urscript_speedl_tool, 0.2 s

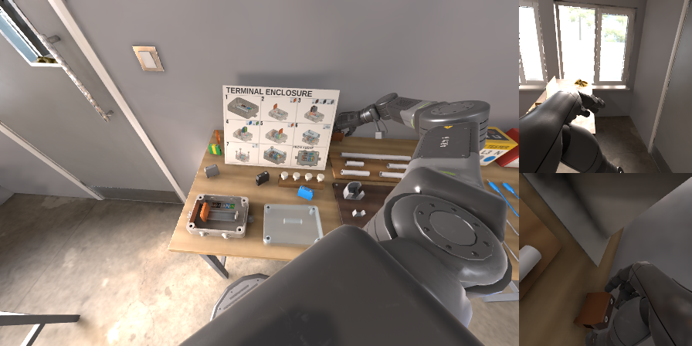R 372 514 656, 6 91 41, -99 0 14, 42, tips 15 8 124, 15 86 126, 6 44 75, -10 40 66, -22 39 60. L -536 105 -60, -32 66 68, 94 33 12, 96, tips 15 12 123, 21 -106 124, 4 -106 125, -13 -107 122, -28 -104 102. Base. Head -32 50. Camera 554, 0 78 63, 100 0 0

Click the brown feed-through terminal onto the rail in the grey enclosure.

speedl(in_tool([0.000, 0.000, 0.000, 0.00, 0.00, 0.00]), a=5) # right
rq_move(145) # right
set_thumb([0.002, 0.012, 0.000]) # right
set_index([0.003, -0.013, 0.001]) # right
set_middle([0.000, 0.000, 0.000]) # right
set_ring([0.000, 0.000, 0.000]) # right
set_little([0.000, 0.000, 0.000]) # right
speedl(in_tool([0.000, 0.000, 0.000, 0.00, 0.00, 0.00]), a=5) # left
rq_move(0) # left
set_thumb([0.000, 0.000, 0.000]) # left
set_index([0.000, 0.000, 0.000]) # left
set_middle([0.000, 0.000, 0.000]) # left
set_ring([0.000, 0.000, 0.000]) # left
set_little([0.000, 0.000, 0.000]) # left
set_base([0.000, 0.000, 0.00])
set_head([0.00, 0.00])
